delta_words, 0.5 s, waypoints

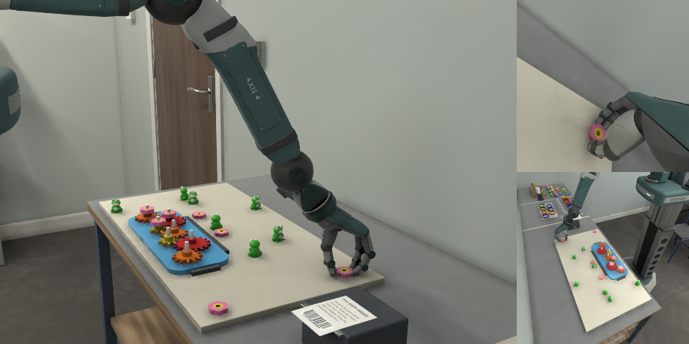R 166 474 1003, 0 100 0, 97 0 23, 28, tips 15 24 124, 24 66 125, 7 67 125. Base. Camera 503, 0 27 96, 100 0 0

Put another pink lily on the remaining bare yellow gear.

R left 20 up 40 away 10 tipaway 0 close 15t501512497i499495499m500496499
